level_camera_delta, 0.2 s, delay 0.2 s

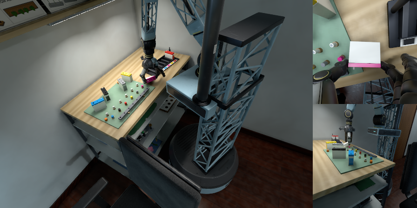R -111 731 1020, -5 100 -4, 80 7 59, 81, tips 0 -54 176, 30 105 171, 0 50 178, -30 105 171. Base. Camera 1606, -7 70 71, 100 9 0

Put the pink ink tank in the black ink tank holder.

R489479515500500500485t500504500i500501500m500495500r500500500
